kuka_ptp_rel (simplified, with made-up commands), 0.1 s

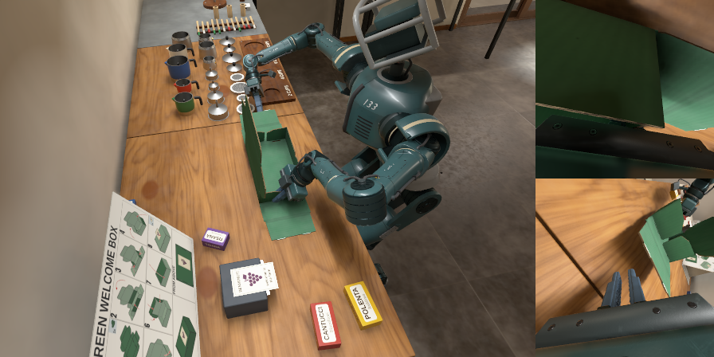R joints 77 84 -90 96 -38 74 -167, 386 -323 837, -3 80 -59, 27 58 77, 13. L joints 108 40 -125 134 43 -60 117, 417 111 799, 56 -17 -81, -4 97 -22, 2. Torso joints 262. Base. Camera 574 838 1685, -12 -67 -73, -98 20 -2

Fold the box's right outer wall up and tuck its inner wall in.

R: PTP_REL {A1 -0.63, A2 -0.46, A3 0.08, A4 2.58, A5 -0.19, A6 -3.06, A7 1.69}
L: PTP_REL {A1 0.02, A2 -0.05, A3 0.00, A4 0.00, A5 0.02, A6 -0.03, A7 0.03}
L: GRIP(0.4)
